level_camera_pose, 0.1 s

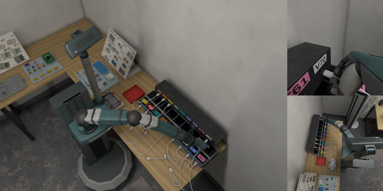R 392 1589 681, 46 78 43, 67 0 -74, 3, tips 17 33 107, 18 58 108, 7 44 63. Base. Camera 1703, -2 82 57, 100 3 0
R598897420546578543567500426003t500500500i500500500m500500500 B500500500

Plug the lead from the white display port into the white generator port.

R599897422546578543568500427000t502520488i504482489
